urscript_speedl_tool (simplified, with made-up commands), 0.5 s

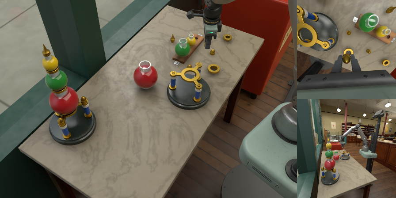R 232 910 1062, 0 100 0, 6 0 100, 24. Base. Camera 1085, -2 77 64, 100 3 0

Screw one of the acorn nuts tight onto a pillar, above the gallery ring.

speedl(in_tool([0.061, -0.134, 0.020, 0.00, 0.00, 0.00]), a=5)
rq_move(255)
set_base([0.000, 0.000, 0.000])
